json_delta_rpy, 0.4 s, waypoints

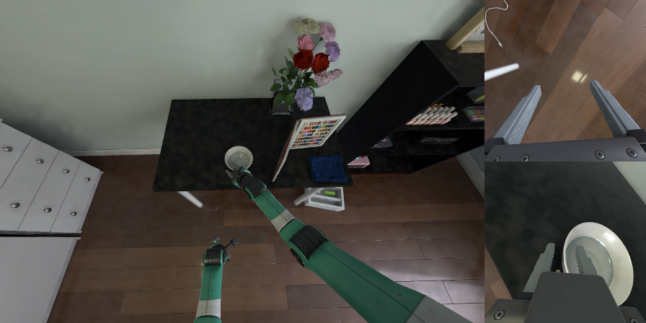R 557 -117 775, 76 11 -64, 41 -85 33, 35. L 262 77 598, 8 -6 -100, -98 -20 -7, 80. Camera 255 -28 1503, 38 -19 -90, -45 -89 0

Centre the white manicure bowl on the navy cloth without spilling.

{"right": {"position": {"x": 0.3, "y": 0.6, "z": -0.8}, "grip": 0.00}, "left": {"position": {"x": -0.1, "y": 0.0, "z": -0.1}}}
